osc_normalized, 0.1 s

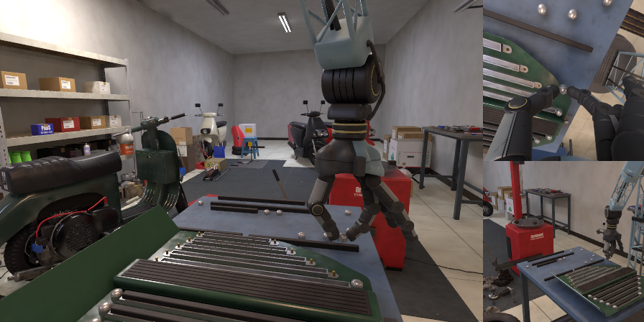R 404 -43 907, 1 0 -100, -99 -12 -1, 13, tips 0 -20 176, 30 111 167, 0 16 178, -30 111 167. Camera 524 501 1142, 14 -97 -18, -99 -13 -2

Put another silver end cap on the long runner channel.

[0.038, 0.088, -0.001, 0.000, 0.000, 0.000, 1.00, 0.000, 0.000, 0.000, 0.000, 0.000, 0.000, 0.000, 0.000, 0.000, 0.000, 0.000, 0.000]
